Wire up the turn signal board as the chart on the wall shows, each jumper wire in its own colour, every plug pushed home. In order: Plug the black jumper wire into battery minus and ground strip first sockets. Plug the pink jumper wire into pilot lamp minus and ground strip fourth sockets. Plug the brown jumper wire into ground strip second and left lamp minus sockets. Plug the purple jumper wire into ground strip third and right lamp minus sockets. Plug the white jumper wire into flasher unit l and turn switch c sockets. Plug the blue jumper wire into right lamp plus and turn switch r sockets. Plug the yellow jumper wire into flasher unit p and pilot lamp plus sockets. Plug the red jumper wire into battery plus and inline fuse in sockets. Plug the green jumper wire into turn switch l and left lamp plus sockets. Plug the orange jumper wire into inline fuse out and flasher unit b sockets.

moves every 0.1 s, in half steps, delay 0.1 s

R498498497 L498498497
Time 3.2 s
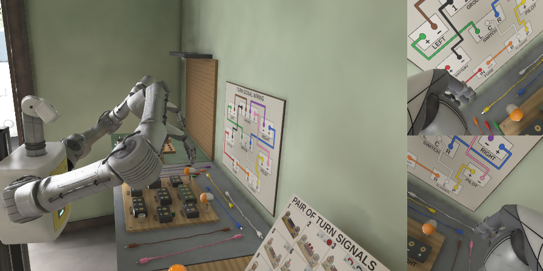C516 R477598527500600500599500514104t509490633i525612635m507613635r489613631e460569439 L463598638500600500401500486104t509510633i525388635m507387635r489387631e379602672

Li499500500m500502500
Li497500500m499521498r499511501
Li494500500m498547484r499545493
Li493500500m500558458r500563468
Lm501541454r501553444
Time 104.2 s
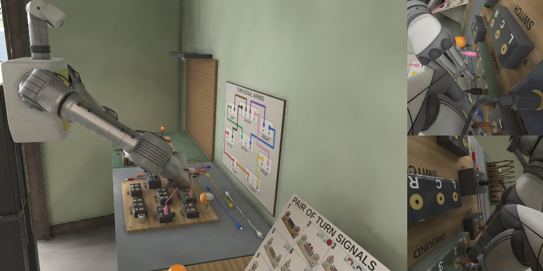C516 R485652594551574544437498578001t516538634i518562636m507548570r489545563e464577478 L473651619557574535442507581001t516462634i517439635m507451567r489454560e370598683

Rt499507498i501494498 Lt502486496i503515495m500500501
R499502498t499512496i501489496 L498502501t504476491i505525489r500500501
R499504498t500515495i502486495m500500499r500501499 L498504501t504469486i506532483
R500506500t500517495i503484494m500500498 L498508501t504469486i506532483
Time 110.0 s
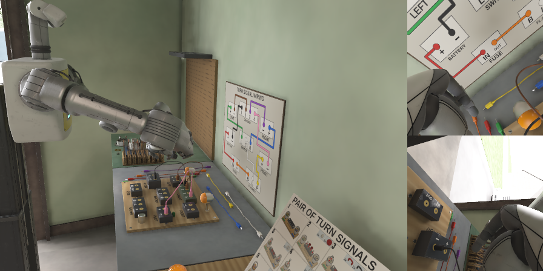C516 R457622599512573568402499518021t514524634i517577635m507547580r489543571e471560481 L481629646502600506406504466021t514475634i517423635m507453580r489457571e380601676

R481492511502484499500 L520504545484466492500
R480492510500484500500 L518506541484466492500
R478492511500484500500 L518508541486466491500
R478492511500486500500 L518508541487466489500
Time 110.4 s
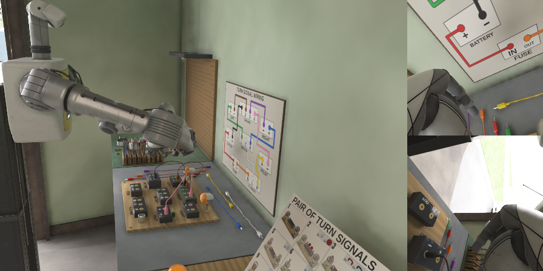C516 R453621601504572569400499507021t514524634i517577635m507547580r489543571e472560486 L486630655507600495418503444021t514475634i517423635m507453580r489457571e380604673

R478490511502486499500 L518506541486466488500
R480490510502484499500 L518506541488464487500
R480492510500484500500 L518506541488464487500
R478492511500484500500 L517508540489466485500
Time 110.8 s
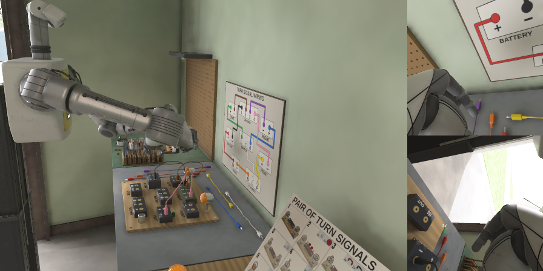C516 R448619604497572570400499496021t514524634i517577635m507547580r489543571e472559491 L490632663518598488435502424021t514475634i517423635m507453580r489457571e380607669

R480492510500486500500 L516512538491466484500e506510481
R481490511500486500500 L513516535491466484500t500498500i499502500
R483490510502486499500 L512520533491466484500t501495500i500505500
R483490507502486499500 L510526527493466483500i500505500
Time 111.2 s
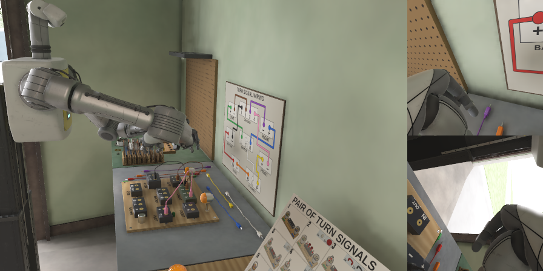C516 R444617607489571569401500485021t514524634i517577635m507547580r489543571e473559496 L494635671531594486455502411018t515473634i516425636m507453580r489457571e380610665

R485490506500488500500 L509530523494464482500t501496500i500506500
R486488505500488500500 L510536520494464482500t500499500i500502500
R486488505500488500500 L509538518497466482500t501493498i501508498m500500499r500500499
R486488508500488500500 L507538520497466482500t500498500i500502500m499500500r500499500
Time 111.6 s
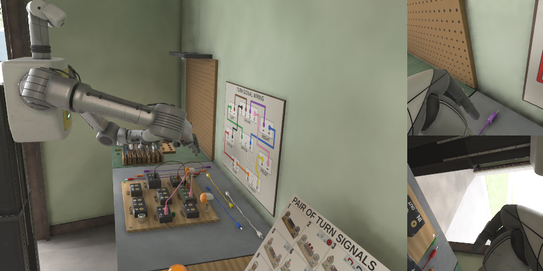C516 R442616608483571568403500476021t514524634i517577635m507547580r489543571e473558501 L497643677545589492479501402011t515469634i517431635m507453580r489457571e381615657

R486488508500488500500 L509538518499466481500t500496499i500505499e515512467
R486490508502490499500 L509538518499466481500t500491498i501510497m500500497r500500497e519510469
R485490506503490500500 L507538517500466483500t500502500i500499500m500500501r500501500e524506465
R486490505501488502500 L507534517501466482500t499504501i499495501
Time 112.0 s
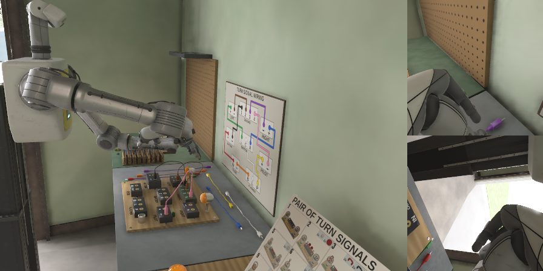C516 R439614610478571567405500469021t514524634i517577635m507547580r489543571e473557505 L500651682557582503504501400000t517462632i518439633m507453578r489457569e384617650

R488490504500490500500 L507530512503470483500t499506502r500500502
R490492503500492500500 L505526511502476486500
R491494502500494500500 L503518508501484492500
R496496501 L502510503501490494500
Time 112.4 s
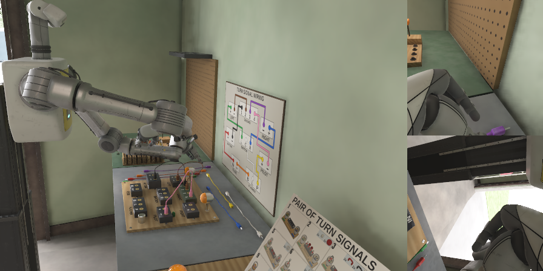C516 R437612611473571565407500463021t514524634i517577635m507547580r489543571e473556508 L502657685563576514521500402009t515468634i517432635m507453581r489457571e387617644

R497496500 L498502501500494497500
L497498500
hold
hold
hold
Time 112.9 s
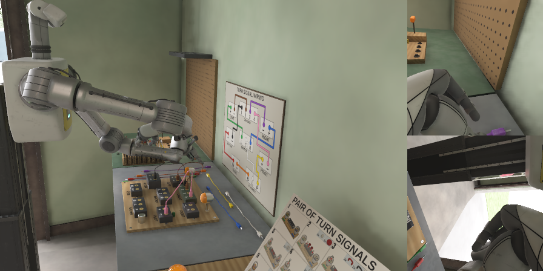C516 R437612611473571565407500463021t514524634i517577635m507547580r489543571e473556508 L502657685564575516524500403009t515468634i517432635m507453581r489457571e388617644

hold
R498500497
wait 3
L508502501
L518508504
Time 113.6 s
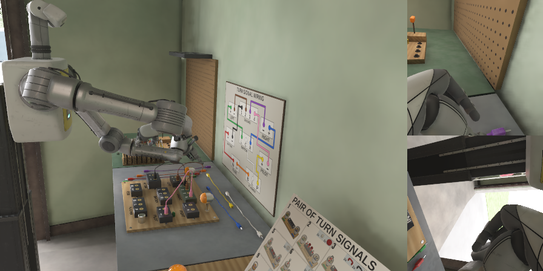C516 R437612611473571565407500463021t514524634i517577635m507547580r489543571e473556508 L502658685564575516524500403009t515468634i517432635m507453581r489457571e389617643

L529516506500498500500
L535520507
L529522506
L519520506t501497500
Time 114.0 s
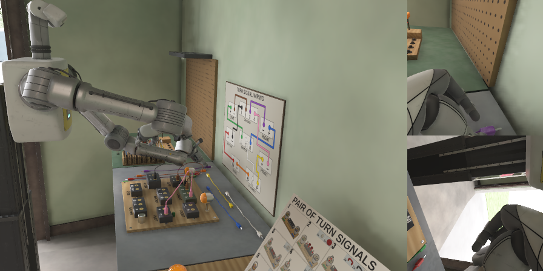C516 R437612611473571565407500463021t514524634i517577635m507547580r489543571e473556508 L509662687564575516525500403009t515468634i517432635m507453581r489457571e397613642

L510514503t501494500i500503501
L503508500t501494500
L499504498t501495500i501504500
Lt501495500i501506500
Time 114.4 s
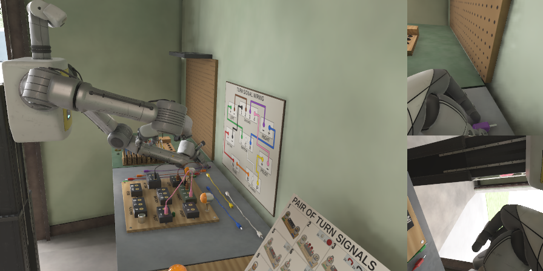C516 R437612611473571565407500463021t514524634i517577635m507547580r489543571e473556508 L511665688564575516525500403002t516462634i517435636m506453581r489457571e400611641

Lt501496500i501506500
Lt500496498i500505498m500500499
L499496498t501489496i502511495m500500497r500500497
L496490498t501485494i502515494m500500496
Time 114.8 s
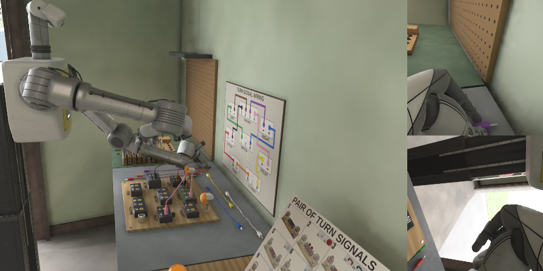C516 R437612611473571565407500463021t514524634i517577635m507547580r489543571e473556508 L511665688564575516525500403000t517461634i517437635m506453580r489457571e400611641

L495478496t501491497i501508497r500500497
L489466495t501492498m500500497r500500497
L488454494500502500500t500492498m500500497r500500497
R497498500502498499500 L481442491500506500500t501491497m500500497r500500497e473510520
